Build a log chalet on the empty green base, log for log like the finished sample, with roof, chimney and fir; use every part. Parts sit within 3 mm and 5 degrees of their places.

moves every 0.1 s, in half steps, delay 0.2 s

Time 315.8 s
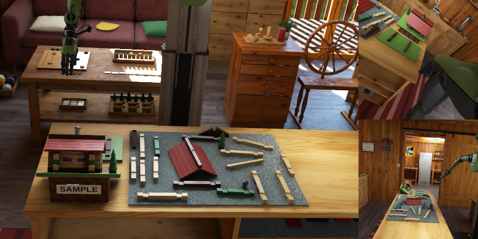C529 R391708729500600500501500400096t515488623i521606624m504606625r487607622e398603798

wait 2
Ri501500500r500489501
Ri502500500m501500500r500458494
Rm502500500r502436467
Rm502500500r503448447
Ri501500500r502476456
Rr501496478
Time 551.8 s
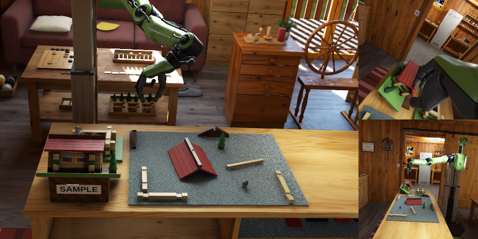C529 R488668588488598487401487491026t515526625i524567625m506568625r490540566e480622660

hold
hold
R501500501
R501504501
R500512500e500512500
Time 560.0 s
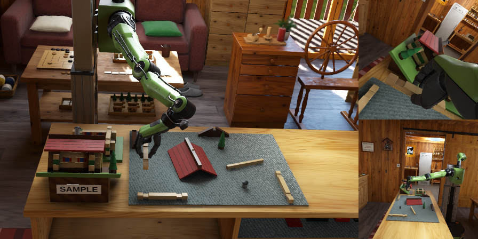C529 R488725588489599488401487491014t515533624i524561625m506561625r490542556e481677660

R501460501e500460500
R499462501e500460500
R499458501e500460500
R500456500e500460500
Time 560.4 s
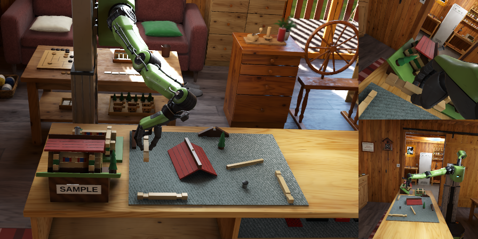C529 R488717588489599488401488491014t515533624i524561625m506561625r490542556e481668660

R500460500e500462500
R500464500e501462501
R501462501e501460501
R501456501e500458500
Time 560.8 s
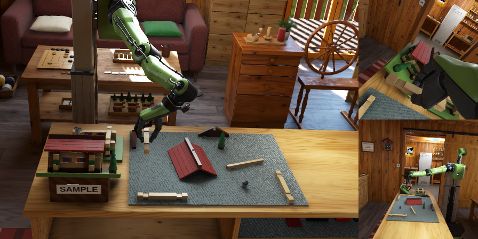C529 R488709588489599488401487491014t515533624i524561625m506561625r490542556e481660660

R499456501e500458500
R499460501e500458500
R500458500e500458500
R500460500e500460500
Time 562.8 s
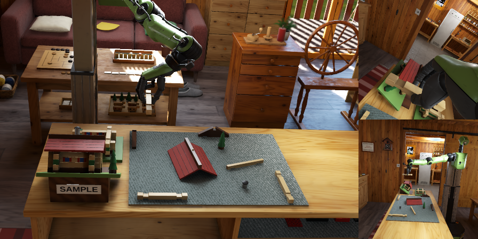C529 R488671588489599488401488491014t515533624i524561625m506561625r490542556e481620661

hold
R500498500
B499500500
B490500500
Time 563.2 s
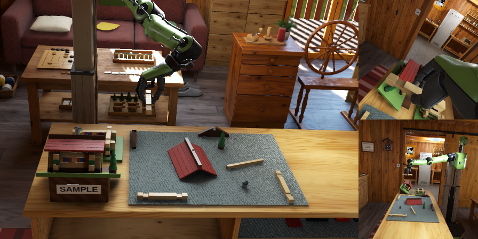C529 R488671588489599488401487491014t515533624i524561625m506561625r490542556e481620661

B475500500
B461500499
B456500499
B462500499
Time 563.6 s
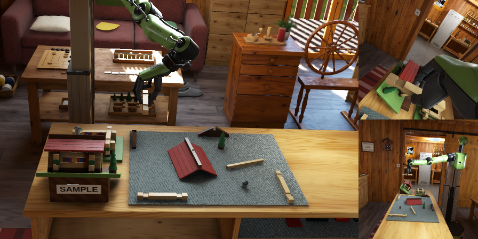C529 R483671588488598487401487491014t515533624i524561625m506561625r490542556e477620660

B476500499
hold
hold
hold
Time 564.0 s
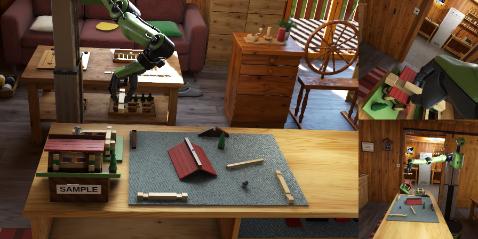C529 R465670586490599488401488491014t515533624i524561625m506561625r490542556e461619659

hold
hold
hold
hold
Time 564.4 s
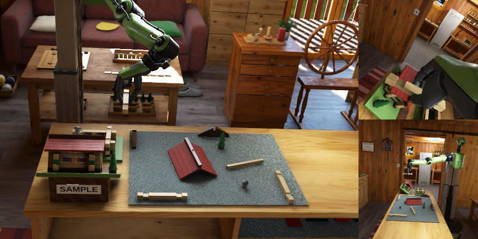C529 R468671586489599488401487491014t515533624i524561625m506561625r490542556e461620659

hold
hold
hold
R492506480493490501500
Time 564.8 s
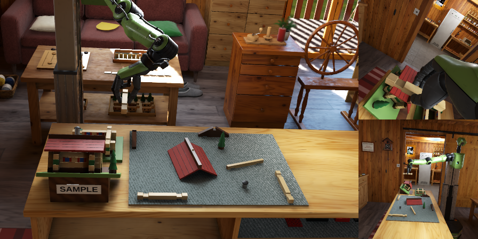C529 R468671586489599488401487491014t515533624i524561625m506561625r490542556e461619659

R492514459487480501500
R495516450486474502500
R495514450484474503500
R495512447483470505500
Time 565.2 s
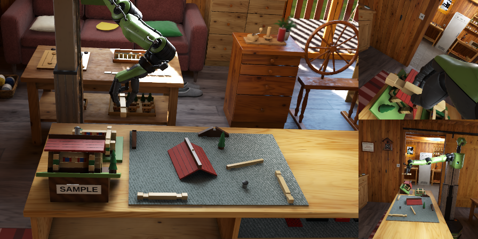C529 R466672581490598481402486483014t515533624i524561625m506561625r490542556e460620659

R497512443483466505500
R499512436481460506500
R503512432481454509500
R507512434480450510500
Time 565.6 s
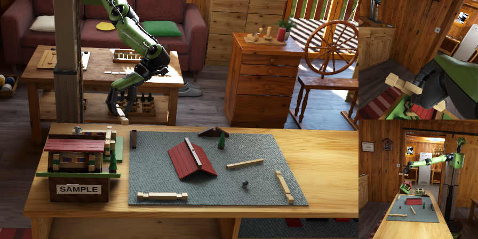C529 R466675569492594468409480463014t515533624i524561625m506561625r490542556e457623658

R511510438481448512500
R515508446484448512500
R518508454485448513500
R520508463485448513500
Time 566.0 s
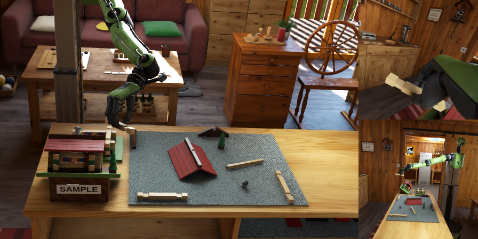C529 R468677555499589454429466438014t515533624i524561625m506561625r490542556e453627657

R523510469488446514500t501511497i499493498r500501500
R524512478489446515500
R523514487491446517500
R523516495492446515500
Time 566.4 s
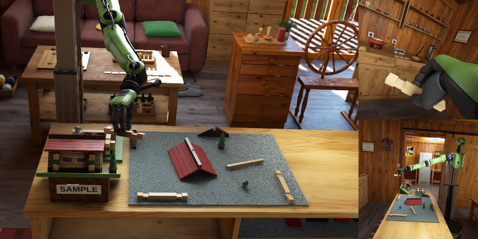C529 R472679547509585448461454420014t515532624i524561625m506561625r490543556e447629657

R521514502495446515500
R521518514496446517500
R516520521499446517500
R513526529501446516500
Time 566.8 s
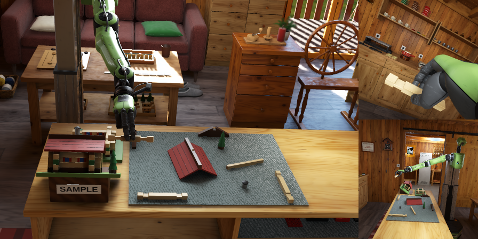C529 R477683547519584449500448415014t515532624i524561625m506561625r490543556e441631656

R508526533501446516500
R504530543502446517500
R498530551505444517500
R490530560508444517500
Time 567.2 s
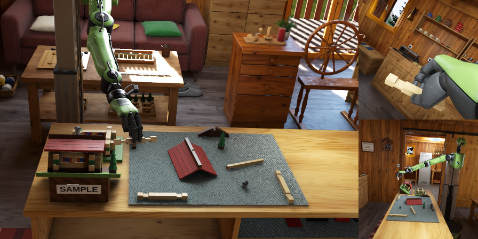C529 R480688553527587458539450422014t515532624i524561625m506561625r490543556e436632655

R483530567509444516500
R475528574512444516500
R465526580513444515500
R453522588516442515500
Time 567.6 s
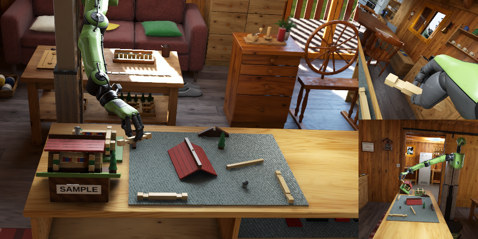C529 R478694564530591472569459440014t515532624i524561625m506561625r490543556e430631655

R442520596519440515500
R431512600523440514500
R426506600526444514500
R434498582524456511500
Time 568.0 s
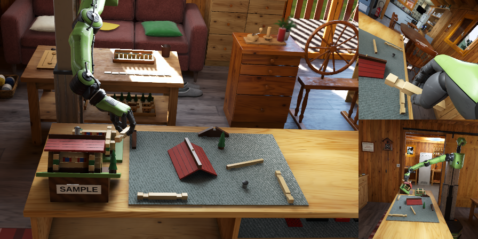C529 R467700585525597497594475476014t515532624i524561625m506561625r490543556e424630654

R450494561520468507500
R465494542514478504500
R474494531511484503500
R482496522507490502500
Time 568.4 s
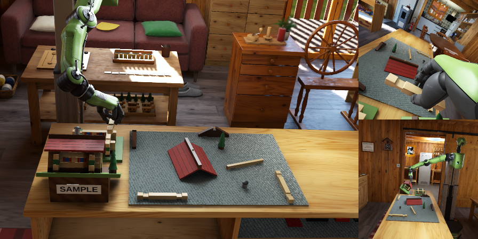C529 R454700601517597517598482501014t515532624i524561625m506561625r490543556e418628654

R487496515504492502500
R489496512504494502500
R484494518507492502500
R454484542517480504500
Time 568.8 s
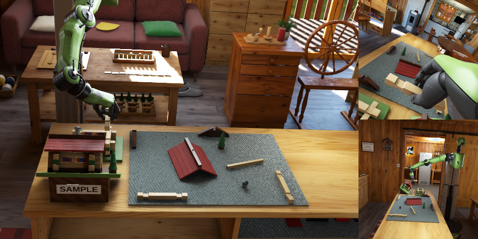C529 R450699606514596523598484507014t515532624i524561625m506561625r490543556e417627654

R423472567525466504500
R407462579532462503500
R405456580535464503500
R413458574535468500500
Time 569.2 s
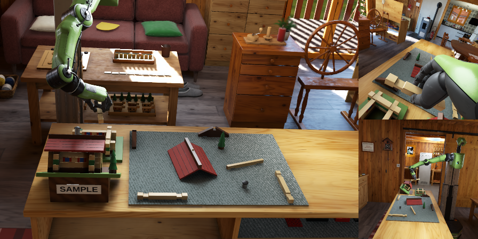C529 R439695616507593537596484522014t515532624i524561625m506561625r490543556e414626654

R423466564530476497500
R437490549519488491500
R450518537506500486500
R465552527495512483500
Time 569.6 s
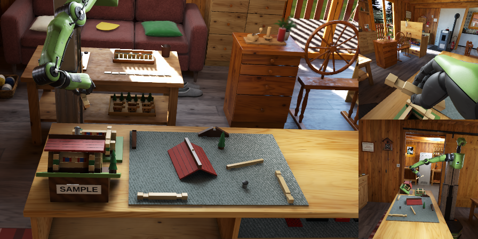C529 R421687630499583556590476536014t515532624i524561625m506561625r490543556e408624654

R484580518487522482500
R494606511479528489500
R498624507475534496500t502512497
R498630504472536501500
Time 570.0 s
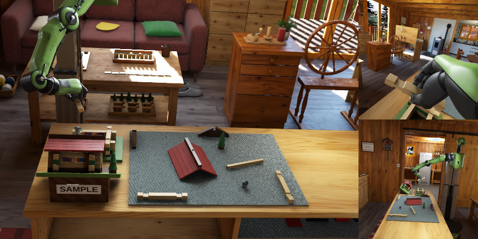C529 R415697635512584553590468530014t515532624i524561625m506561625r490543556e401630659

R497626503471534504500
R499600501478526509500
R501572501484516512500
R504546499489506515500
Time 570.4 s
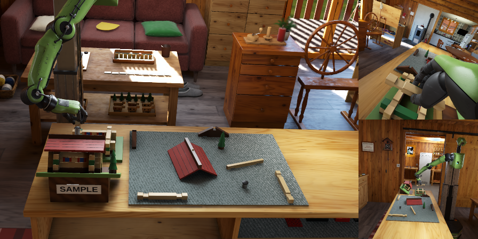C529 R416726636524592530595472511014t515532624i524561625m506561625r490543556e395643667

R501530499494502517500
R501518499495500513500
R501512499497500508500
hold
